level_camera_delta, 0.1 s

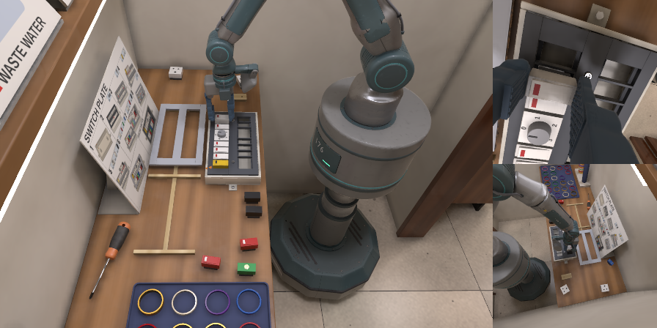R -27 804 883, 9 100 0, 100 -9 2, 43. Base. Camera 1731, 3 76 65, 100 -4 0

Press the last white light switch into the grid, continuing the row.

R500510499500500500491 B500500500
